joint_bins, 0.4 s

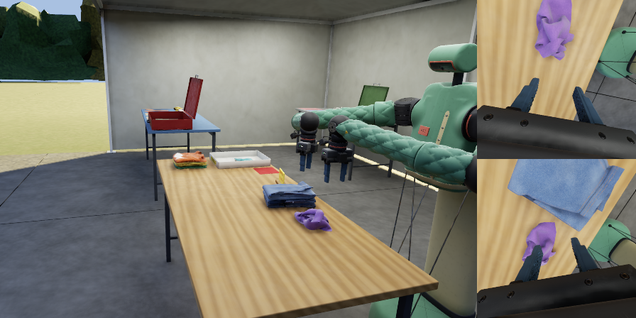R joints 76 45 -75 115 -98 98 123, 695 -150 215, 1 0 -100, -81 -58 -1, 50. L joints 81 38 -80 114 85 -97 -15, 687 74 230, 0 0 -100, -100 1 0, 59. Torso joints 680. Base. Camera 1444 1206 644, -29 -92 -25, -96 29 3

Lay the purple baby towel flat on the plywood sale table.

128 125 126 128 124 129 132 109 124 138 130 138 116 142 109 131 128 128 128 128
